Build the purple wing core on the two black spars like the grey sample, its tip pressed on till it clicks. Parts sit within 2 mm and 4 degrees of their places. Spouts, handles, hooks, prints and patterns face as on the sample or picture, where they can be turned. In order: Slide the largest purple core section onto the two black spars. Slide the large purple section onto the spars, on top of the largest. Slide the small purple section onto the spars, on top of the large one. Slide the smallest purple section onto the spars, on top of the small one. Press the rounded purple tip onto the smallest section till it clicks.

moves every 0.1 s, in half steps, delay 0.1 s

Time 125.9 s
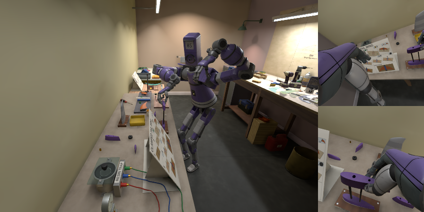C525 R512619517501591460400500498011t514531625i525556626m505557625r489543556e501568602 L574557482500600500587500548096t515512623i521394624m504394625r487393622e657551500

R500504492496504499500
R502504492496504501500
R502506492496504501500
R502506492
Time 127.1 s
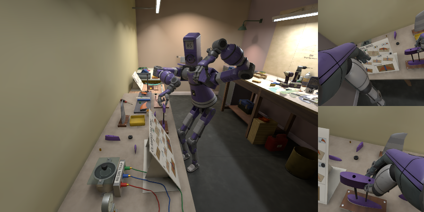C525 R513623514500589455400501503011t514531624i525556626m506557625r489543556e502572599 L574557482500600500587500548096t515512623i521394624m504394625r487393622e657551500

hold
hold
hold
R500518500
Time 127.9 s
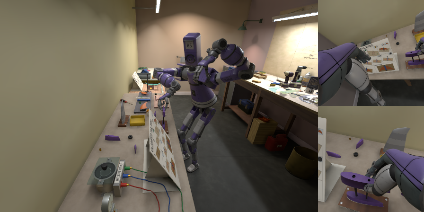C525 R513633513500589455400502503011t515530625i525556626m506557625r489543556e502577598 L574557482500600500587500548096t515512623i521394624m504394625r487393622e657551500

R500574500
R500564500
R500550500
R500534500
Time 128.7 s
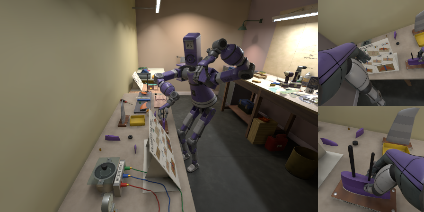C525 R513654513500589455400502503011t515531625i524557626m506557625r489543556e503589596 L574557482500600500587500548096t515512623i521394624m504394625r487393622e657551500

Rt503513497i498491497m500497499
Rt499500500i500499500m500499500
Rt500499500i500501500m500501500
Rt500499500i500502500m500502500
Rt501499500m500503500
Rt501498500i500503500m500503500
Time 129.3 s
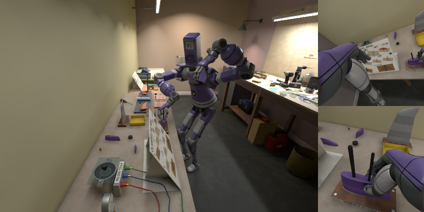C525 R513654513500589455400502503015t515528625i524559626m507558625r489543556e503589596 L574557482500600500587500548096t515512623i521394624m504394625r487393622e657551500

Rt500493499i500510499m500509500r500498504
Rt500493499i500511499m500510500r500499505
Rt500497500r501499505
Rt500501500i500503500r501499505
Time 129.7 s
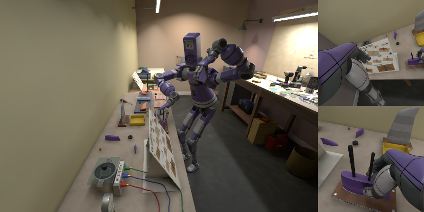C525 R513654513500589455400502503031t515522624i524568625m507568625r489542560e503589596 L574557482500600500587500548096t515512623i521394624m504394625r487393622e657551500

Rr500499505
Rr500499504
R500486508
R499458525
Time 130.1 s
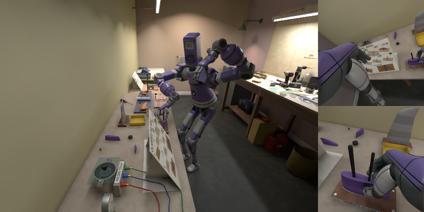C525 R513654513500589455400502503031t515524624i524570626m507570626r490541565e503589596 L574557482500600500587500548096t515512623i521394624m504394625r487393622e657551500

R498436547
R497430568
R491434581502508501500e469448559
R482440583502520501500
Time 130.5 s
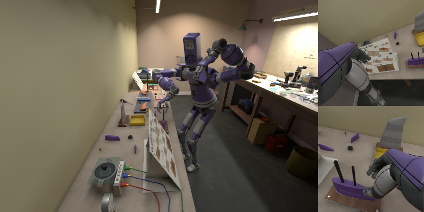C525 R512641525500589454400501503031t515524624i524570626m507570626r490540566e498582604 L574557482500600500588500548096t515512623i521394624m504394625r487393622e657551500

R471450579503532499500
R457460577503538499500
R447470576502540501500
R443478574502540501500e490462545
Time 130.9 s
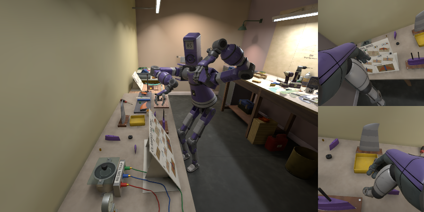C525 R505631542490589456403501526031t515524624i524570626m507570626r490540566e494574615 L574557482500600500587500548096t515512623i521394624m504394625r487393622e657551500

R443484574502538501500e498444541
R441486576502540501500e499448544
R441492576502540501500e499460544
R441494576502540501500e498468546 Le500500500
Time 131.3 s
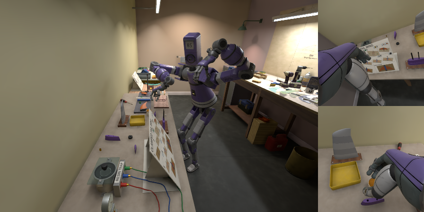C525 R492627558477589461415501552031t515524624i524570626m507570626r490540566e492565624 L574557482500600500588500548096t515512623i521394624m504394625r487393622e657551500

R441496574503538499500e498482547
R442496572503538499500e496496547
R441496576502538501500e503480545
R441496574502538501500e504480541
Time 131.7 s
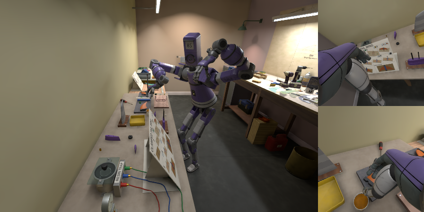C525 R479626574468590470433501575031t515524624i524570626m507570626r490540566e492561635 L574557482500600500587500548096t515512623i521394624m504394625r487393622e657551500

R442496572502538501500e501494544
R441496574502540501500
R441500574502538501500
R439496573500538500500
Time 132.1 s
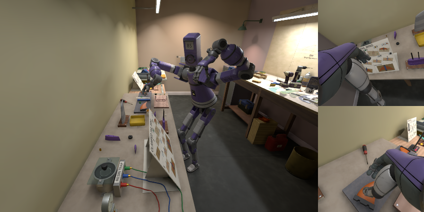C525 R466626590461590481457500590031t515524624i524570626m507570626r490540566e492559644 L574557482500600500587500548096t515512623i521394624m504394625r487393622e657551500

R445496569500536500500
R455498555502530501500
R469498538502520501500
R486500517
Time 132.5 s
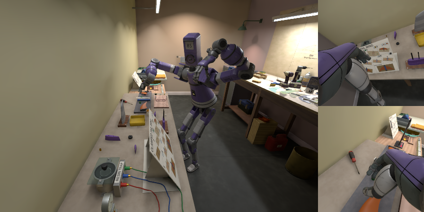C525 R455625604458590491480500598031t515524624i524570626m507570626r490540566e492561652 L574557482500600500587500548096t515512623i521394624m504394625r487393622e657551500

R497500503500502500500
hold
hold
B501501500
B503503501
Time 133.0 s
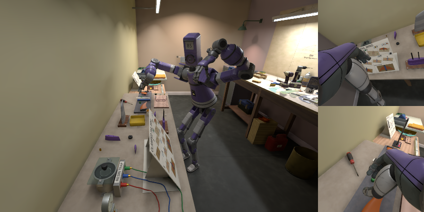C525 R454625605458590492482500598031t515524624i524570626m507570626r490540566e492562652 L574557482500600500587500548096t515512623i521394624m504394625r487393622e657551500

B505507503
B508510505
B512514506
R501500498 B515518507
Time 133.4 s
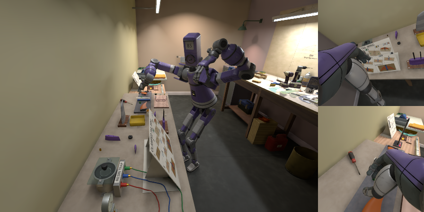C525 R453625601458590491481500598031t515524624i524570626m507570626r490540566e491562648 L574557479500600500587500549096t515512623i521394624m504394625r487393622e657551497

B517521508
B520524510
B522527511
B524529512
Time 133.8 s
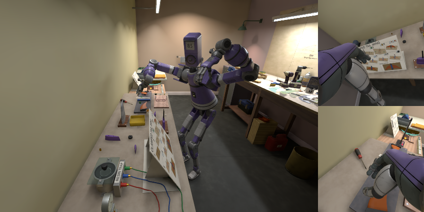C525 R451625586458590490478500598031t515524624i524570626m507570626r490540566e488562635 L575557467500600500586500551096t515512623i521394624m504394625r487393622e658551487

B526531513
B528533514
B529536515
B530537515
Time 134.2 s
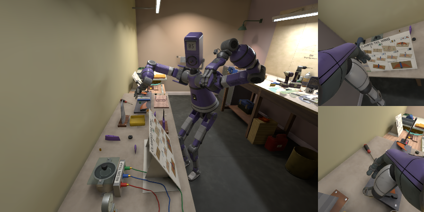C525 R449625563458590489475500597031t515524624i524570626m507570626r490540566e484562613 L577557449500600500584500554096t515512623i521394624m504394625r487393622e659551472

B532539516
B533540517
B532539517
B533540517
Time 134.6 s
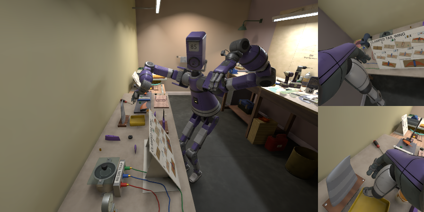C525 R448625535459590487470500595031t515524624i524570626m507570626r490540566e480562587 L581557427500600500581500558096t515512623i521394624m504394625r487393622e662551454

B532540516
B532540516
B531538516
B531537516
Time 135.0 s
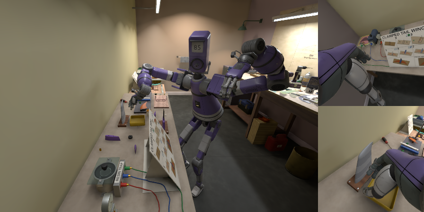C525 R448625505460590485465500594031t515524624i524570626m507570626r490540566e478562558 L587557404500600500578500562096t515512623i521394624m504394625r487393622e666551435

B530536515
B529535514
B527533513
B525530513
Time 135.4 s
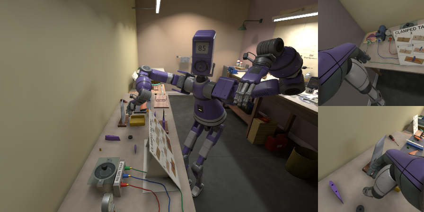C525 R449625478460590483461500592031t515524624i524570626m507570626r490540566e476562533 L592557383500600500575500566096t515512623i521394624m504394625r487393622e670551419

B522527512
B520524510
B518522509
B516519508
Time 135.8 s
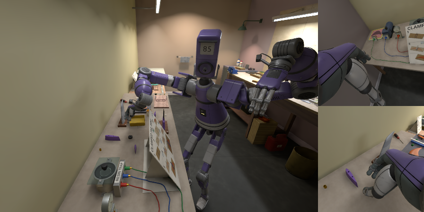C525 R451625458461590482458500591031t515524624i524570626m507570626r490540566e476562513 L597557368500600500573500568096t515512623i521394624m504394625r487393622e674551406

B513516506
B510512505
B507508503
B504504502
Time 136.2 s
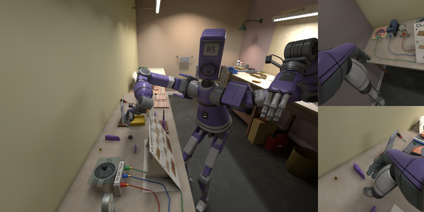C525 R452625445461590481456500590031t515524624i524570626m507570626r490540566e477562502 L601558358500600500572500570096t515512623i521394624m504394625r487393622e676551398

hold
hold
R480508517500508500500
R457516530500518500500
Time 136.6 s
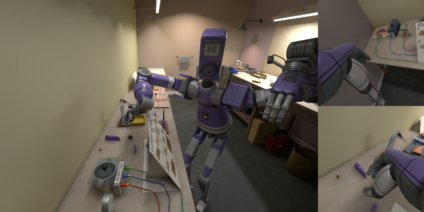C525 R452625444461590481456500590031t515524624i524570626m507570626r490540566e477562500 L601557357500600500571500570096t515512623i521394624m504394625r487393622e676551397

R438526543500526500500
R429530551500530500500
R426534554500532500500
R431536552500532500500
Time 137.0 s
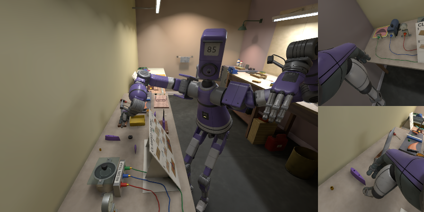C525 R440630453459590488472500596031t515524624i524570626m507570626r490540566e475566503 L601557357500600500571500570096t515512623i521394624m504394625r487393622e676551397

R434548550500532500500
R440558544502532501500
R446570538502532501500
R455574530499530502500
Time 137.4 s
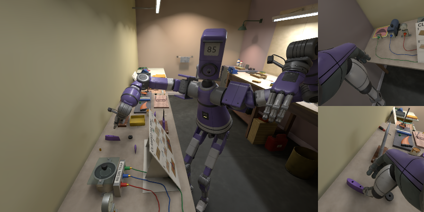C525 R426640463458591498496500600031t515524624i524570626m507570626r490540566e474573502 L601557357500600500571500570096t515512623i521394624m504394625r487393622e676551397

R471566520499520502500
R483554514500512500500
R491532508500506500500
R497510501
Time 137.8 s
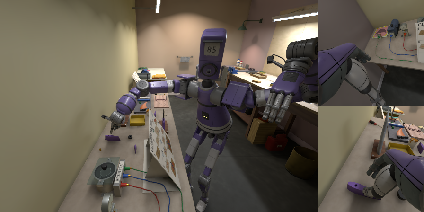C525 R419654469458591505512500599031t515524624i524570626m507570626r490540566e474583496 L601557357500600500571500570096t515512623i521394624m504394625r487393622e676551397

hold
hold
hold
R501518498
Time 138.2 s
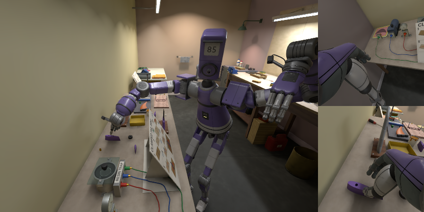C525 R418655469458591506513500599031t515524624i524570626m507570626r490540566e475584495 L601557357500600500571500570096t515512623i521394624m504394625r487393622e676551397

R501538498497500501500
R501550498
R499548497
R501536498
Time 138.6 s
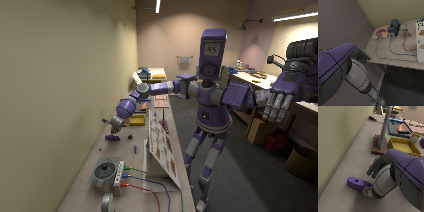C525 R418662469458590505513501599031t515524624i524570626m507570626r490540566e475588494 L601557357500600500571500570096t515512623i521394624m504394625r487393622e676551397

R500522500
R499512502
R500504500
hold
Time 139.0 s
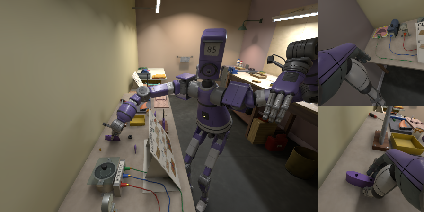C525 R418668469458590505513501599031t515524624i524570626m507570626r490540566e476591492 L601557357500600500571500570096t515512623i521394624m504394625r487393622e676551397

hold
hold
Rt500502500i500497500m500497500
Rt500505500i500494500m500494500
hold
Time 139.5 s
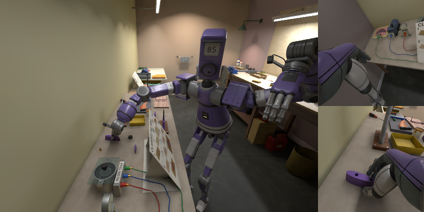C525 R418668468458590505513501599028t515525624i524568626m507568626r490540566e476591492 L601557357500600500571500570096t515512623i521394624m504394625r487393622e676551397

Rt500504500i500494500m500494500
Rt499504500i500494500m500494500
Rt499504500i500494500m500494500
Rt500504500i500494500m500494500
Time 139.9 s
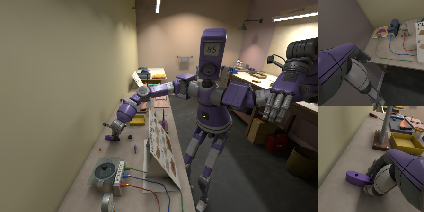C525 R418668468458590505513501599017t515530624i524562626m507562626r490540566e476591492 L601557357500600500571500570096t515512623i521394624m504394625r487393622e676551397

Rt500502500i500497500m500494500
Rm500499499
Rt501509497i499495498m499497497r500500499
Rt502517495i498492497m499494496r500500497
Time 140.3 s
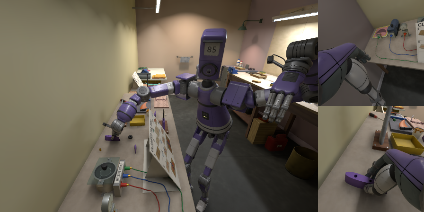C525 R418668468458590505513501599012t515530625i524558626m507557626r490540566e476591492 L601557357500600500571500570096t515512623i521394624m504394625r487393622e676551397

Rt502521493i498490496m499491496
R500494500i498490496r500500497
R501470498i498489496m499490496r500500497e496474505
R503442497500498500500t503520493
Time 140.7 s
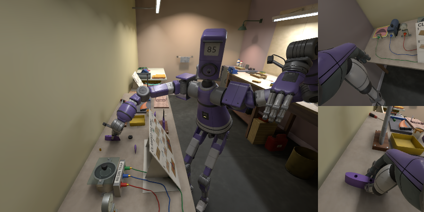C525 R418667468458590505513501599009t514533624i524557626m506557625r490540563e476591492 L601557357500600500571500570096t515512623i521394624m504394625r487393622e676551397

R508420496500488500500r500500497
R511410493500476500500
R516408488501468498500r500501497
R522414482503466499500
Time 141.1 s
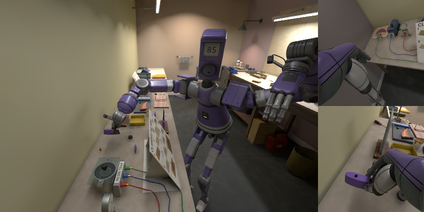C525 R420649467457590499501501600009t515532624i524557626m506556625r490540559e474580499 L601557357500600500571500570096t515512623i521394624m504394625r487393622e676551397

R534424473502466501500
R546434462500464500500r500501499
R554448454500464500500
R560454450500464500500
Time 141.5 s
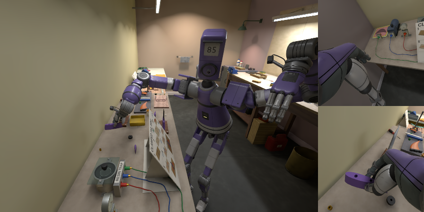C525 R428634460459590489475500597009t515533624i524557626m506556625r490542557e474570507 L601557357500600500571500570096t515512623i521394624m504394625r487393622e676551397

R563462446501466498500r500501499e506470494
R562470448501468498500e506474487
R554478454500470500500e506478489
R542486465500476500500
